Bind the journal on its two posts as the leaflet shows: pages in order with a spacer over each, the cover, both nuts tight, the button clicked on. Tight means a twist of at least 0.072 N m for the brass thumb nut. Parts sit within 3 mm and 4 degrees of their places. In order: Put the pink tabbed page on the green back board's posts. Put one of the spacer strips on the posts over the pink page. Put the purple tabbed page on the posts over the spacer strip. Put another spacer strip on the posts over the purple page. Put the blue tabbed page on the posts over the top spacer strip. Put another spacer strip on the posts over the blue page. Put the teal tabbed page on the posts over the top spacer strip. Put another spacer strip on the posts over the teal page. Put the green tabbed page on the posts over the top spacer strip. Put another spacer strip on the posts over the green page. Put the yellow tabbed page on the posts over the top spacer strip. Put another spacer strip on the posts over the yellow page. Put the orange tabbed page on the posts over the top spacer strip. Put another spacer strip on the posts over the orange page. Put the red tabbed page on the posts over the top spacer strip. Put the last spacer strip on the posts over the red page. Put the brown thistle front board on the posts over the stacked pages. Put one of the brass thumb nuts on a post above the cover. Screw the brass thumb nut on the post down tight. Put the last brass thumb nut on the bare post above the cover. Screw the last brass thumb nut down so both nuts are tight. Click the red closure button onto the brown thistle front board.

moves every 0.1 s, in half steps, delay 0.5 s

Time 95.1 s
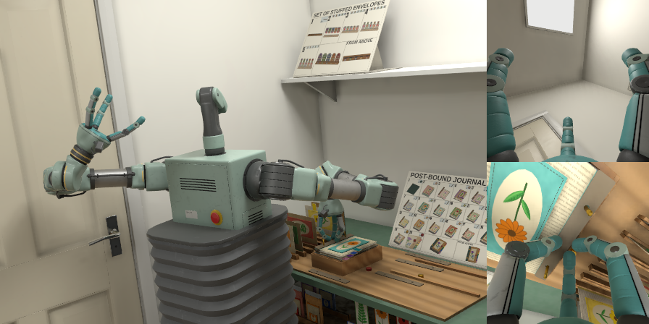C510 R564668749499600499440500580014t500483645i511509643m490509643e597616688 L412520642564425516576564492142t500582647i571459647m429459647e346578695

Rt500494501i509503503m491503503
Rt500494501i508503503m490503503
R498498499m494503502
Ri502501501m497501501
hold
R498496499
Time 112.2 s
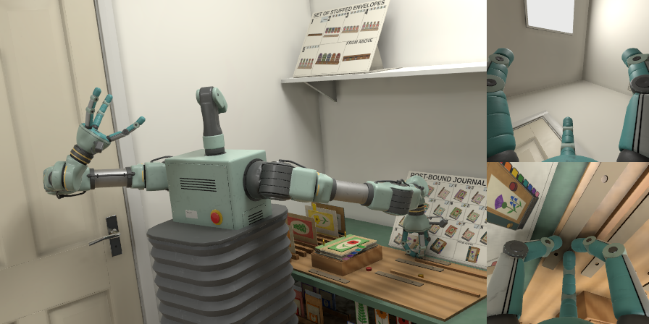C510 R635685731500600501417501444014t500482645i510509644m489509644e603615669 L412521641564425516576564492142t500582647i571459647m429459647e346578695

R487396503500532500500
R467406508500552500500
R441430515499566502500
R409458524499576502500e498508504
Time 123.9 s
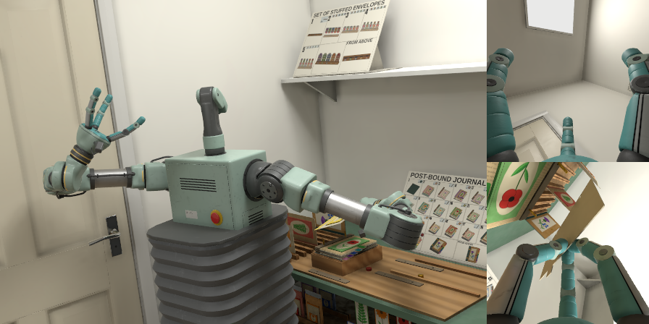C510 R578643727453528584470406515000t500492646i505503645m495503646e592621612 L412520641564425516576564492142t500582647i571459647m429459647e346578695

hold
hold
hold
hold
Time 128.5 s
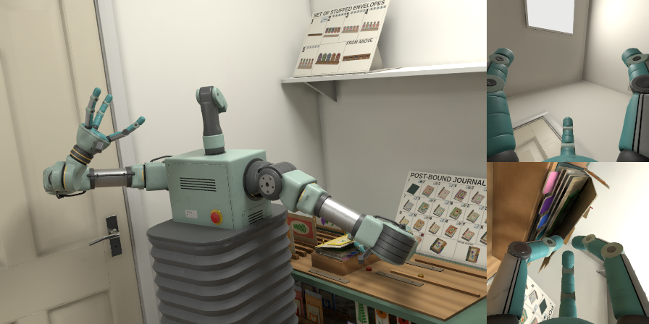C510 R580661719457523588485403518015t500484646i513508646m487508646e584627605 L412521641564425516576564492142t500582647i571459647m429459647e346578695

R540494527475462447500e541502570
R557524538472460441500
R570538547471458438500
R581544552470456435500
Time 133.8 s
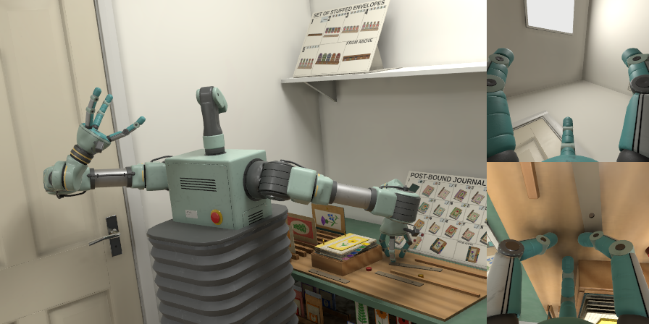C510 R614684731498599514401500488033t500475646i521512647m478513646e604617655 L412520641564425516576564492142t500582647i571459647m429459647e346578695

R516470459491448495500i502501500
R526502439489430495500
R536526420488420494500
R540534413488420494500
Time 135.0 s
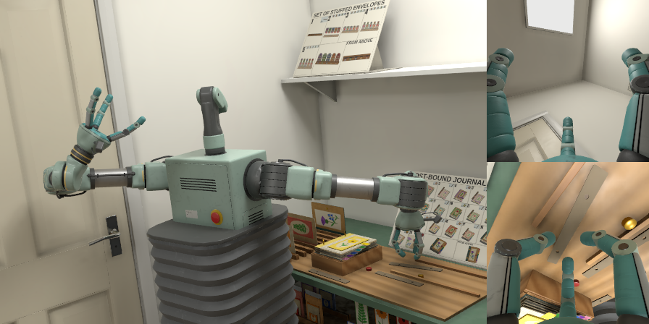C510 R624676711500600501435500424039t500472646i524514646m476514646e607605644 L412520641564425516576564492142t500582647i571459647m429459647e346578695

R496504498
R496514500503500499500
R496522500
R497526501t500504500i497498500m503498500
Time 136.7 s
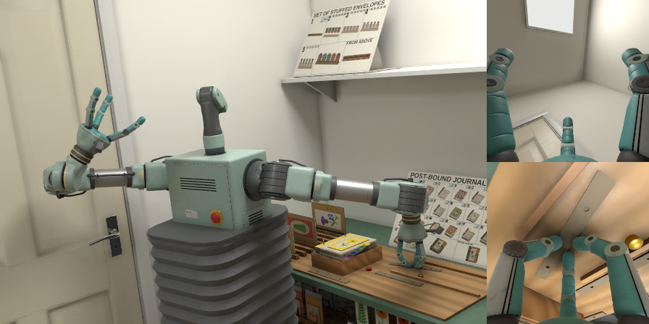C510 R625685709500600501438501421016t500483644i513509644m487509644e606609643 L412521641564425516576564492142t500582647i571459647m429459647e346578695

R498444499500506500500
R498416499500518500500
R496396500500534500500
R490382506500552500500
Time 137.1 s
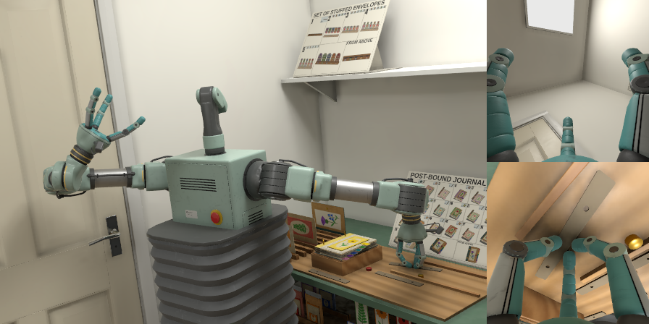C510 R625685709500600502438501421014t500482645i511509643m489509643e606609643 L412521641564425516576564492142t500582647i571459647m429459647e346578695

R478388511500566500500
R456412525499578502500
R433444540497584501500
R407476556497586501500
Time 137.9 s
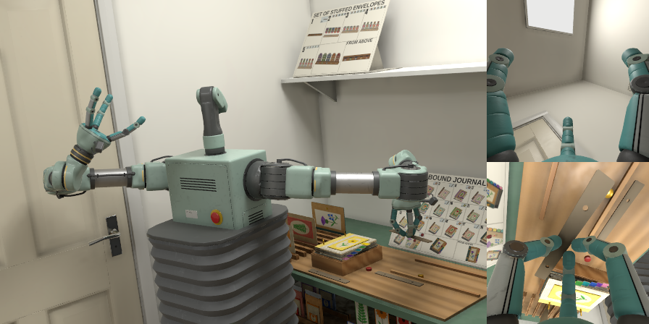C510 R620657712501600502409501458014t500482645i511508643m489508643e607598641 L412520641564425516576564492142t500582647i571459647m429459647e346578695

R375506573500586500500
R379506571500584500500
R385504567502580501500e473522601
R404504557501568503500e474510586
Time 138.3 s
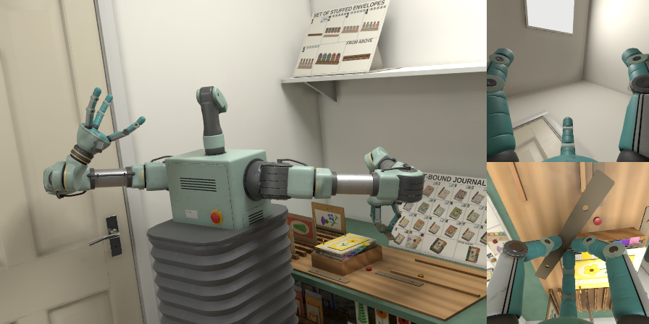C510 R602656723501600500400501509014t500482645i511508643m489508643e608602652 L412520641564425516576564492142t500582647i571459647m429459647e346578695

R426504543501552503500e477506567
R453508526499532502500e484510541
R476514512500518500500e489514521
R492512503
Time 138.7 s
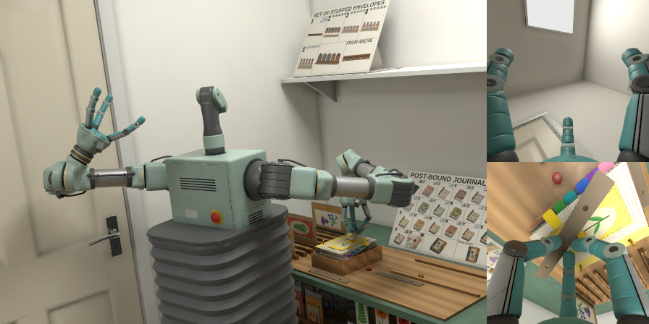C510 R580657737501600500418501557014t500482645i511508643m489508643e605609670 L412520641564425516576564492142t500582647i571459647m429459647e346578695

hold
hold
hold
hold
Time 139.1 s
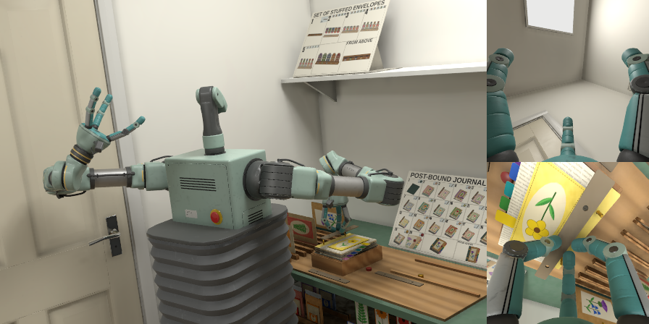C510 R568658744500600499438500579014t500482645i511508643m489508643e600611683 L412520642564425516576564492142t500582647i571459647m429459647e346578695

R495498504
R490498511e496496512
R484500519503500499500e494488521
R479500523503502499500
R481504520
R487506512
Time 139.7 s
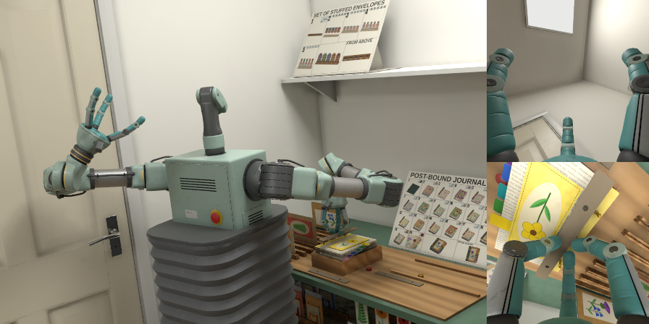C510 R567660744500600500440500580014t500482645i511508643m489508643e600612684 L412520641564425516576564492142t500582647i571459647m429459647e346578695

R495510504
R498514499
R499520497
R499524497501500498500
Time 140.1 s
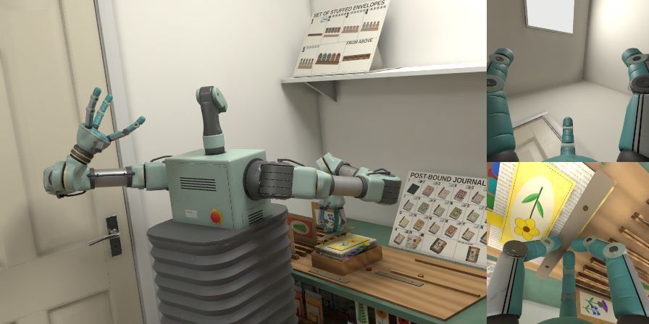C510 R565660747500600501440500580014t500482645i511508643m489508643e599611687 L412520641564425516576564492142t500582647i571459647m429459647e346578695

R501518498
R498508499
hold
hold
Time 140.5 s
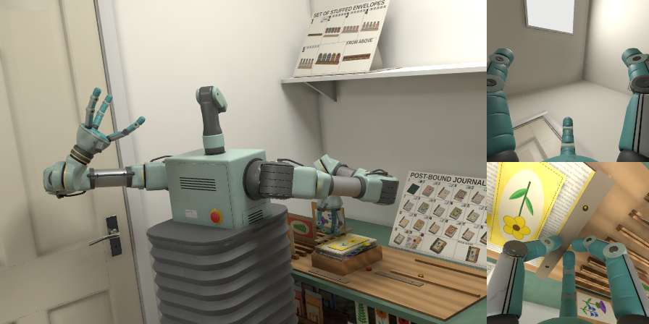C510 R564662749500600501440500580014t500482645i511508643m489508643e598612689 L412521642564425516576564492142t500582647i571459647m429459647e346578695

hold
hold
Rt500502499i502499500m498499500
Rt500498501i506502502m494502502
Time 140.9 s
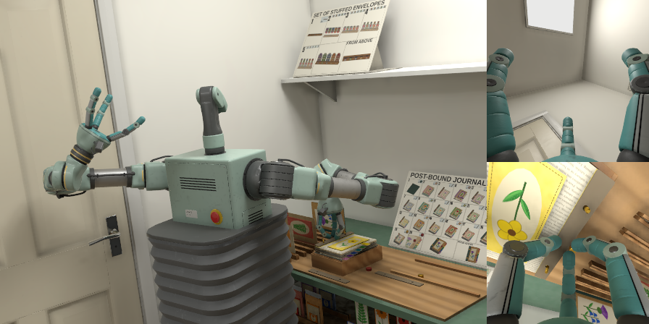C510 R564666749501600501440500580014t500482645i511508643m489508643e597614688 L412520642564425516576564492142t500582647i571459647m429459647e346578695

Rt500495501i509503503m491503503
Rt500495502i509504503m492504503
Ri505503502
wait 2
R499494497
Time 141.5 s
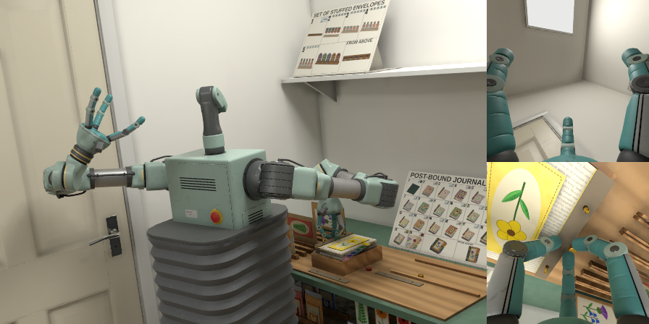C510 R564666749501600501440500580018t500481645i514509644m486509644e597615688 L412520642564425516576564492142t500582647i571459647m429459647e346578695

R498478499
R495460502500496500500
R478452509502484501500
R457454518503466499500t500504500i497498500m503498500
R427452533506438496500t500504499i497498499m503498499
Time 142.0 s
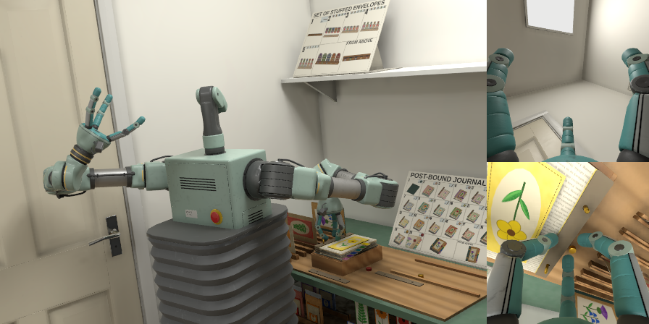C510 R564666749501600501440500580031t500477647i520512647m480512646e597614688 L412520642564425516576564492142t500582647i571459647m429459647e346578695

R406444544509412496500t500507497i492495497m507495497
R390434554513390497500t500501500i499499500m501499500
R382432555513380497500t500503499i497498499m503498499
R379430557515374497500t500499502i502501502m499501502
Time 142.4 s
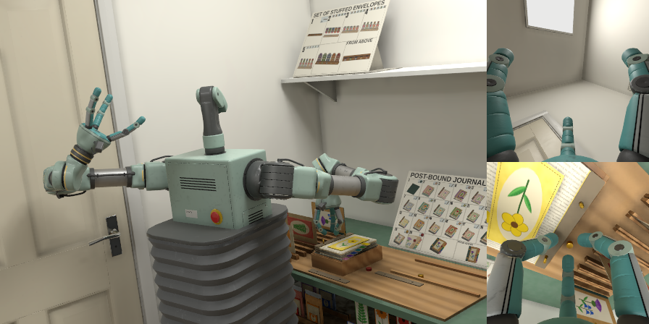C510 R562660750501600502436499577030t500477647i520512647m480512646e598611690 L412520641564425516576564492142t500582647i571459647m429459647e346578695

R382432555513376496500t500501499i498499499m502499499
R394440549513388497500t500498501i501501501m499501501
R412458541510406498500
R439500527507434499500t500499501
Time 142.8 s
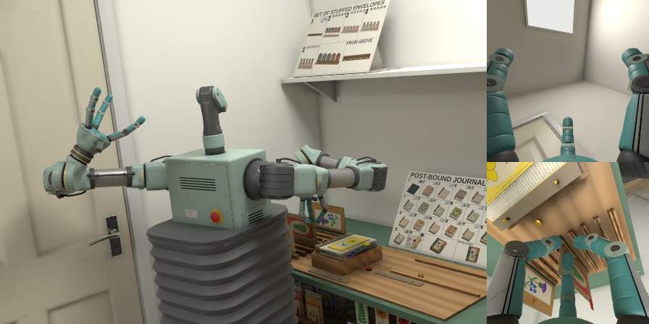C510 R546650759500600508406498533020t500482646i515509645m484509645e593603701 L412520642564425516576564492142t500582647i571459647m429459647e346578695

R464540518507458499500
R484562505
R496558500502492501500
R499536497
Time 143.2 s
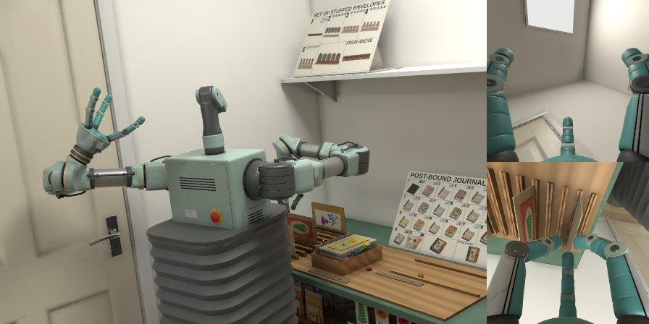C510 R525639769495599514408500462020t500482646i515509646m485509646e583592716 L411520642564425516577564492142t500582647i571459647m429459647e346578695

hold
hold
hold
hold
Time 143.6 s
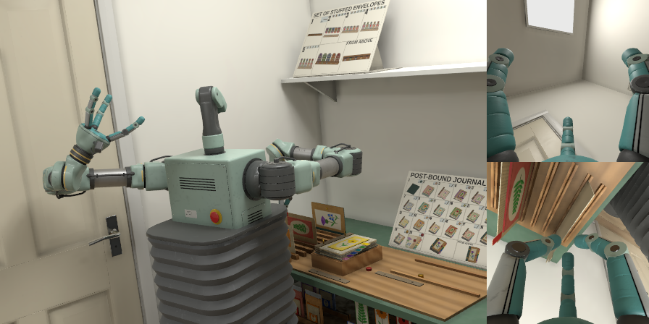C510 R519645772492599515420503440021t500481647i516510646m484509646e579593721 L411521642564425516577564492142t500582647i571459647m429459647e346578695

hold
hold
R503498495
R505498496
hold
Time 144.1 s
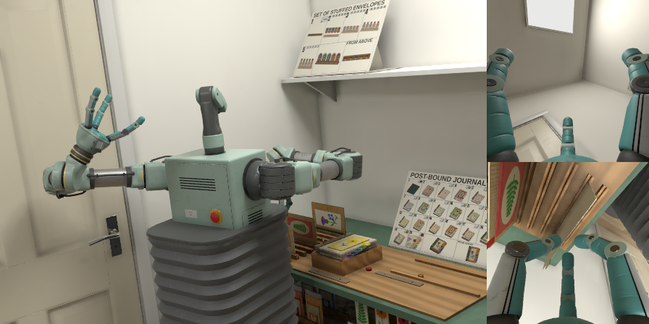C510 R518649772492599515420502439021t500481647i516510646m484509646e578597721 L411520642564425516577564492142t500582647i571459647m429459647e346578695

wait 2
R499504497
R498510499502502501500t500504500i497498500m503498500
R496524500t500505500i496497500m504498500
R496530503t500505500m504498500
R495532502t500505500i496497500m504498500
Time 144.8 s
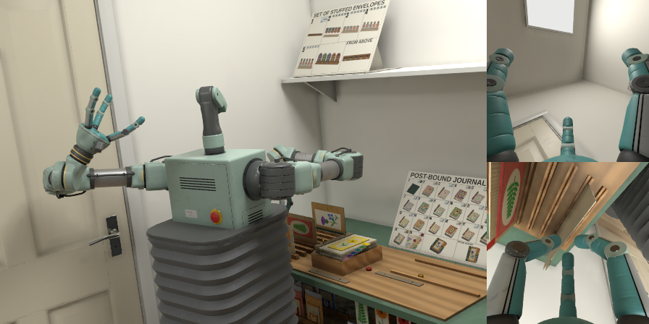C510 R519649772492599515420502440021t500481647i516510646m484509646e579597720 L411520642564425516576564492142t500582647i571459647m429459647e346578695

R496522503t500505500i496498500m504498500
R497512501t500505500i496498500m504497500
Rt500505500i495498500m504497500
Rt500501500i495497500m504497500
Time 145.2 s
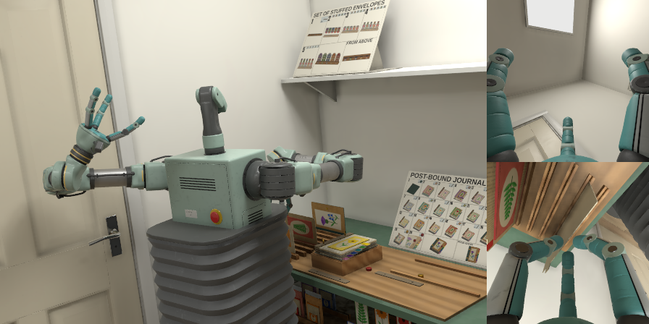C510 R519652772491598515420502440015t500485647i513508647m487508646e579598720 L411521642564425516576564492142t500582647i571459647m429459647e346578695

Ri500499500m505497500
Rt500503499i499498499m502498499
Rt500513494i489493492m511493492
Rt500521488i478487483m520487483
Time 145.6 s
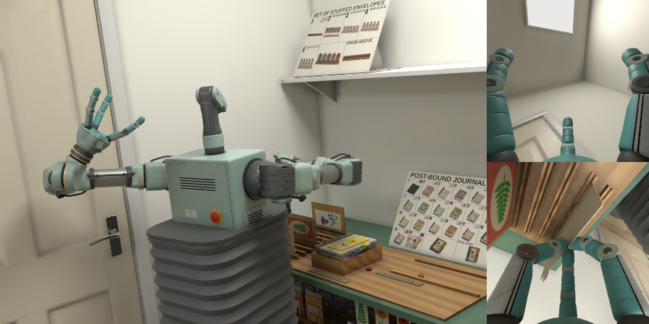C510 R518656773491598515420502440005t500490647i509506647m491506647e578602720 L411520642564425516576564492142t500582647i571459647m429459647e346578695

R500494496t500525484i472483477m526483477
R500480496i474483478
R500460496502502501500i474484478m525484478
R505440489505502503500t500523485
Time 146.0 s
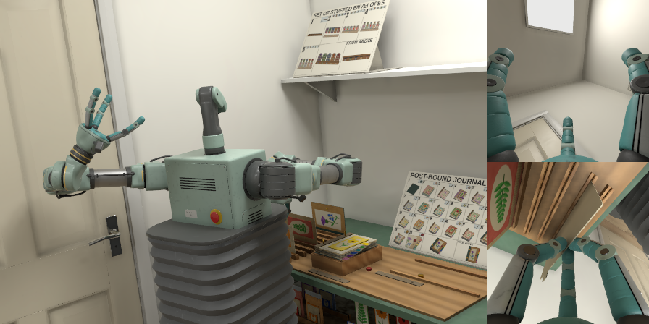C510 R518656773491598515420502440002t500491647i508505647m493505647e578602720 L411521642564425516577564492142t500582647i571459647m429459647e346578695

R514430480510500507500
R527422464518500514500e553490448
R539414450528500521500
R549404435534500526500
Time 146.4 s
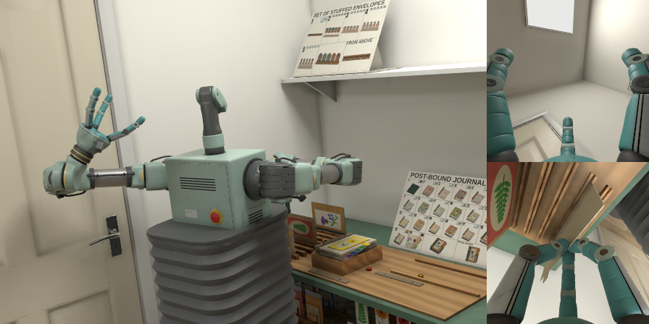C510 R518655773491598515420502440000t500493647i505504645m495504646e578601720 L412520642564425516576564492142t500582647i571459647m429459647e346578695

R556394425538500531500
R558390422542500532500
R558396422541502534500
R561418424534510540500
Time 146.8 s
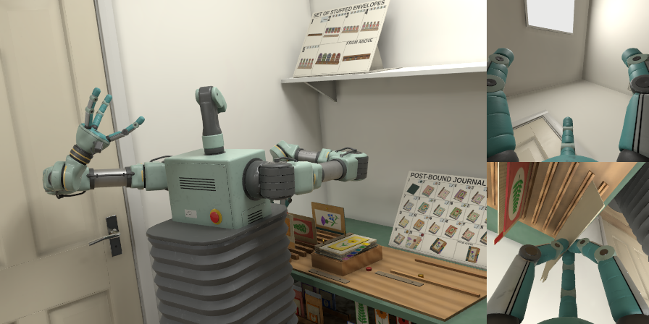C510 R520643770487596523419503441000t500493646i505504645m495504646e582597717 L411521642564425516577564492142t500582647i571459647m429459647e346578695

R565448430524518546500
R571490435509530556500
R576526440498538566500
R581554442487544574500
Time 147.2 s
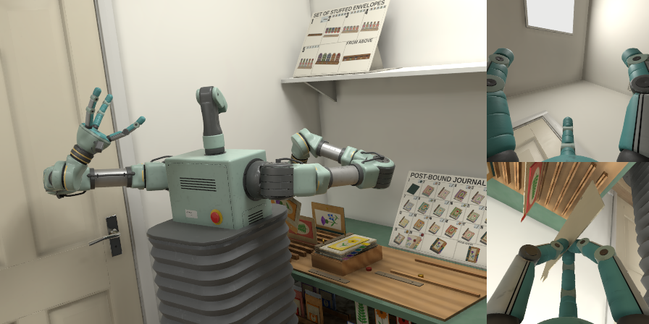C510 R530624758470584545419502442000t500493646i505504645m495504646e597600696 L412520642564425516576564492142t500582647i571459647m429459647e346578695

R583566443482548579500
R582572445482550580500
R580574444480550579500
R580574444480550579500
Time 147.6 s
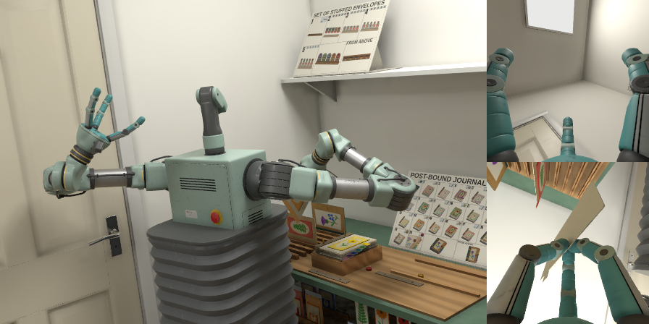C510 R539615747457568559414490449000t500493646i505504645m495504646e605610668 L412521641564425516576564492142t500582647i571459647m429459647e346578695

R580574444481550578500
R578574448482550576500
R573570450482546571500
R559558458484538562500
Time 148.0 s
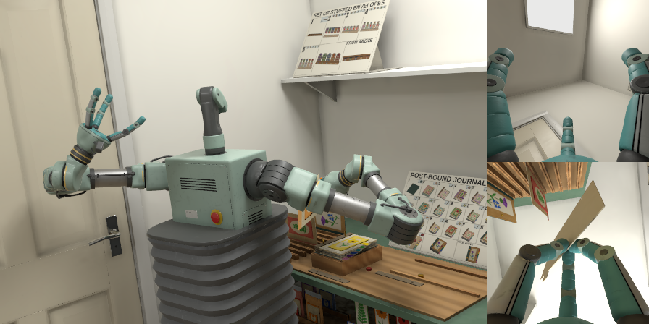C510 R555627736446548569422441480000t500493646i505504645m495504646e599625636 L412520641564425516576564492142t500582647i571459647m429459647e346578695

R546548467489530548500
R527548482494518530500
R513552493496510516500
R502538501
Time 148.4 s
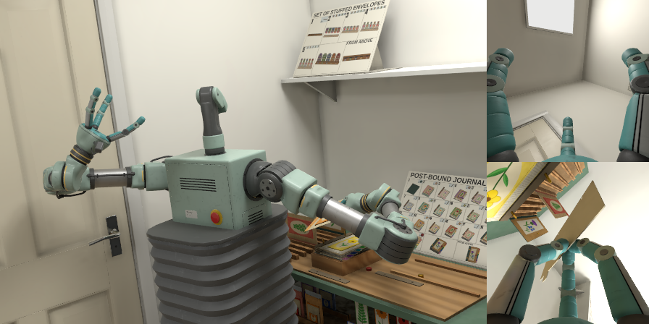C510 R570639727450532581456410508000t500493646i505504645m495504646e588630613 L412521641564425516576564492142t500582647i571459647m429459647e346578695

R499520502
hold
hold
R497498501
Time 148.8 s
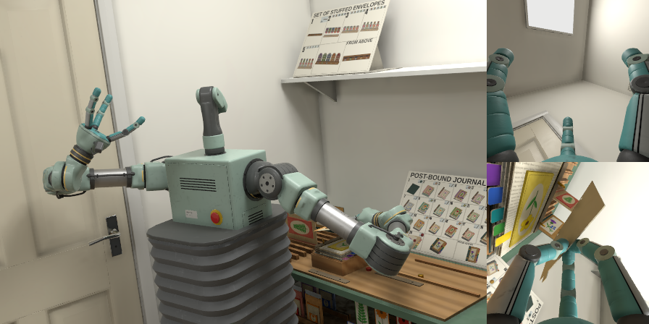C510 R578649721457524587485403519000t500493646i505504645m495504646e580634604 L412521641564425516576564492142t500582647i571459647m429459647e346578695

hold
hold
R498498504
R497498505
hold
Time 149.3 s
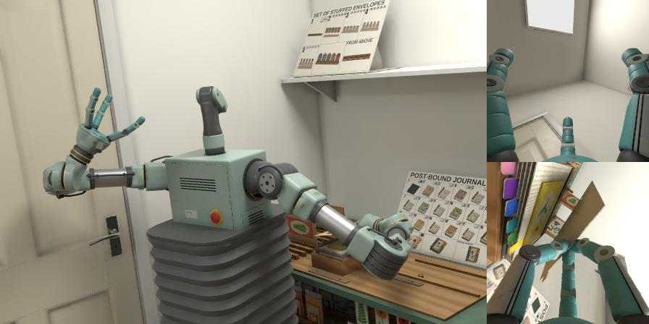C510 R578653721457524587486403520000t500493646i505504645m495504646e578636605 L412521641564425516576564492142t500582647i571459647m429459647e346578695

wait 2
R499502502
R499508502499498497500
R501514503
R501516503498498495500
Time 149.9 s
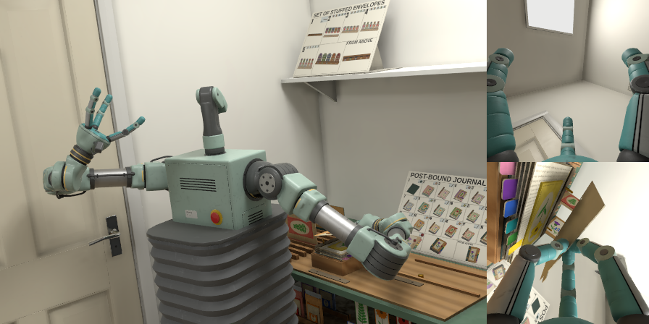C510 R578653721457524587486403520000t500493646i505504645m495504646e578636605 L412521641564425516576564492142t500582647i571459647m429459647e346578695

R501516503
R501514503
R499516502
R499516502
R499518502
